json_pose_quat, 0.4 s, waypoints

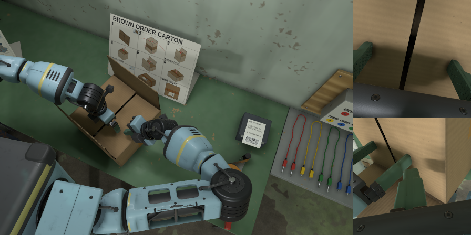R 318 -209 161, 7 74 -67, -34 -61 -71, 0. L 357 -106 130, 0 -1 -100, -48 -88 0, 110. Base. Camera 23 -460 1054, 40 8 -91, 19 -98 0
{"right": {"position": [0.318, -0.209, 0.161], "rotation": [0.406, -0.897, 0.171, 0.041], "gripper": 0.000}, "left": {"position": [0.357, -0.106, 0.130], "rotation": [0.002, 0.969, -0.249, 0.001], "gripper": 0.110}, "base": [0.000, 0.000, 0.000]}

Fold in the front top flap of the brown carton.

{"right": {"position": [0.347, -0.254, 0.251], "rotation": [0.341, -0.917, 0.203, 0.021], "gripper": 0.001}, "left": {"position": [0.359, -0.106, 0.128], "rotation": [0.000, 0.969, -0.248, 0.003]}, "base": [0.001, 0.000, 0.000]}
